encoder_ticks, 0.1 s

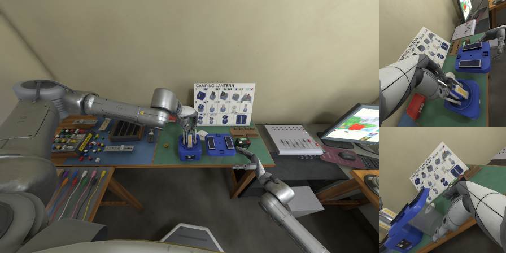R joints -8 40 -32 109 12 1 100, 518 -188 73, 29 94 -20, 95 -30 -1, 104, tips 9 -11 133, 25 111 135, 7 113 135, -11 113 132. L joints 72 58 -83 129 45 -54 60, 563 71 219, 1 -1 -100, -76 65 -1, 17, tips 15 -32 134, 25 -67 134, 7 -63 134, -11 -45 61. Torso joints 783. Base. Head 8 46. Camera 129 12 681, 69 10 -72, 14 -99 0
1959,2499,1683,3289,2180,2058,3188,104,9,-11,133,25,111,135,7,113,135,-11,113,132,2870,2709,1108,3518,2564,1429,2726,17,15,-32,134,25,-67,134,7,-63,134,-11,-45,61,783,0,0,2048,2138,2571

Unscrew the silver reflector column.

1961,2500,1683,3289,2181,2056,3190,103,9,-11,133,25,113,135,7,112,135,-11,113,131,2829,2616,1129,3534,2457,1128,3076,2,16,-43,131,25,-66,134,7,-64,134,-11,-46,61,781,0,0,2048,2138,2571
